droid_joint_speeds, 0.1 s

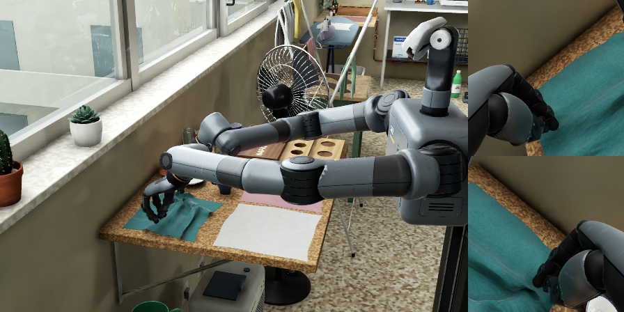R joints 55 44 -50 89 39 -75 60, 708 -163 47, 0 3 -100, 99 -16 -1, 0, tips 13 50 118, 23 45 123, 6 60 123, -13 51 121. L joints 84 30 -78 48 -101 49 -154, 737 -7 44, 0 -3 -100, -97 25 -1, 0, tips 12 -52 120, 23 -46 122, 6 -64 124, -13 -51 121. Torso joints 635. Base. Camera 448 1346 794, 6 -92 -39, -100 -7 0

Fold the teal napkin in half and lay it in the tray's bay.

[0.03, 0.01, 0.03, 0.02, 0.03, -0.04, -0.01, 1.00, -0.010, -0.079, 0.030, 0.006, 0.053, 0.022, 0.000, 0.014, 0.007, 0.000, 0.000, 0.000, 0.03, 0.01, 0.01, 0.01, 0.01, 0.04, -0.01, 1.00, 0.000, 0.000, 0.000, 0.000, 0.000, 0.000, 0.000, 0.000, 0.000, 0.000, 0.000, 0.000, 0.000, 0.000, 0.000, 0.00]
